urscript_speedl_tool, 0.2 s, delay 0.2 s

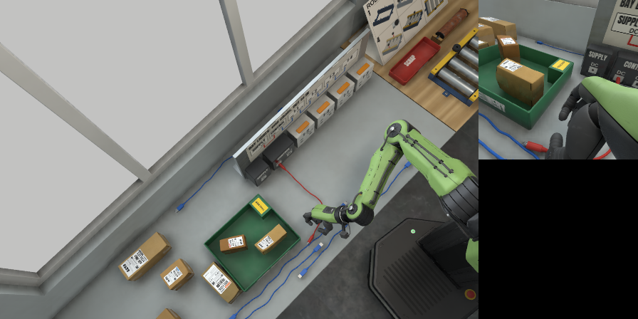R 44 1547 274, -26 90 -34, -79 0 61, 11, tips 17 28 106, 18 66 108, 7 44 74, -10 40 66. Base. Camera 1621, -14 93 33, 99 15 0

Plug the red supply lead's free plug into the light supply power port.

speedl(in_tool([-0.045, -0.002, 0.098, 0.00, 0.00, 0.00]), a=5)
rq_move(224)
set_thumb([0.000, 0.000, 0.000])
set_index([0.000, 0.000, 0.000])
set_middle([0.000, 0.000, 0.000])
set_ring([0.000, 0.000, 0.000])
set_base([0.000, 0.000, 0.00])
